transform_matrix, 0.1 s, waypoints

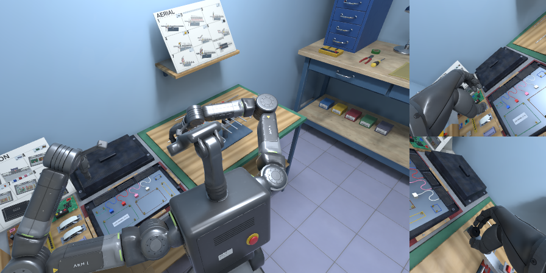R 502 -32 961, 0 -1 -100, 84 54 0, 31, tips 15 24 125, 24 69 125, 7 70 125, -9 39 61, -21 39 55. L 365 359 1124, 10 1 -100, -99 -9 -10, 35, tips 15 -22 124, 23 -72 125, 6 -72 125, -10 -40 66, -21 -39 60. Base. Camera -329 200 1739, 69 -31 -66, -45 -89 -6
right matrix: -0.538 0.843 0.002 0.502 0.843 0.538 -0.010 -0.032 -0.010 -0.004 -1.000 0.961; gripper: 0.031; thumb: 0.015 0.024 0.125; index: 0.024 0.069 0.125; middle: 0.007 0.070 0.125; ring: -0.009 0.039 0.061; little: -0.021 0.039 0.055
left matrix: 0.093 -0.991 0.099 0.365 -0.996 -0.093 0.005 0.359 0.004 -0.099 -0.995 1.124; gripper: 0.035; thumb: 0.015 -0.022 0.124; index: 0.023 -0.072 0.125; middle: 0.006 -0.072 0.125; ring: -0.010 -0.040 0.066; little: -0.021 -0.039 0.060
base: 0.000 0.000 0.000

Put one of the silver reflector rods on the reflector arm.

right matrix: -0.727 0.686 0.000 0.502 0.686 0.727 0.000 -0.031 0.000 0.000 -1.000 0.961; gripper: 0.032; thumb: 0.015 0.023 0.125; index: 0.024 0.068 0.125; ring: -0.010 0.040 0.063; little: -0.021 0.038 0.057
left matrix: 0.091 -0.991 0.100 0.365 -0.996 -0.090 0.006 0.359 0.003 -0.100 -0.995 1.123; gripper: 0.034; thumb: 0.016 -0.022 0.124; middle: 0.006 -0.071 0.125; little: -0.022 -0.040 0.059
